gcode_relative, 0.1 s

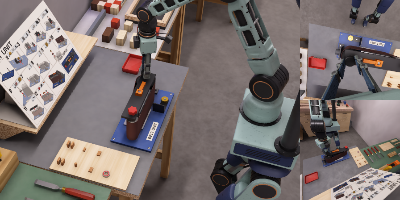R 497 -108 167, 0 0 -100, -44 90 0, 36. Base. Camera 96 1234 1400, 19 -68 -71, -95 -30 3

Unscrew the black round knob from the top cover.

G91 G1 X0.0 Y0.0 Z0.0 A0.0 B0.0 C12.8 S24.6
